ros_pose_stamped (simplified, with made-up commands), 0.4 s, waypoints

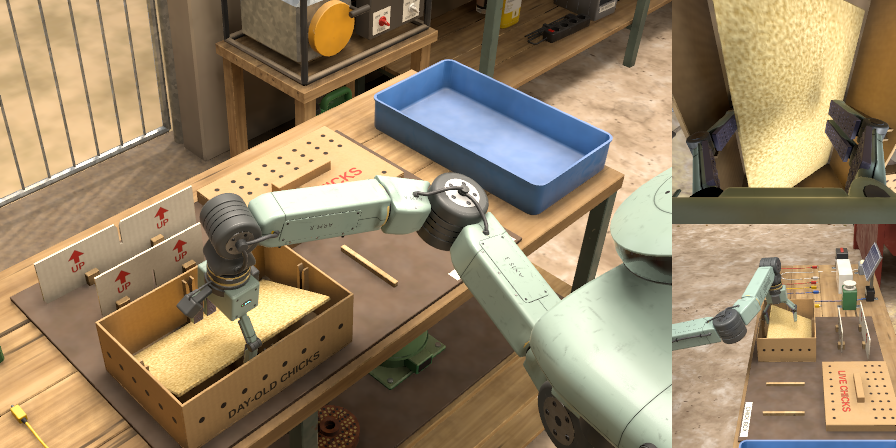R 671 329 943, 14 3 -99, 97 17 15, 104. Base. Camera -235 738 1963, 64 -44 -63, -56 -83 1
pose: {position: {x: 0.6712, y: 0.3285, z: 0.9429}, orientation: {x: 0.642, y: 0.763, z: 0.056, w: 0.047}}
gripper: {position: 0.1045}
base: {forward: 0.0000, left: 0.0000, turn_left: 0.000}

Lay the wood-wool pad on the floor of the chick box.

pose: {position: {x: 0.6612, y: 0.3267, z: 0.9135}, orientation: {x: 0.644, y: 0.765, z: -0.006, w: -0.005}}
base: {forward: 0.0000, left: -0.0001, turn_left: 0.000}
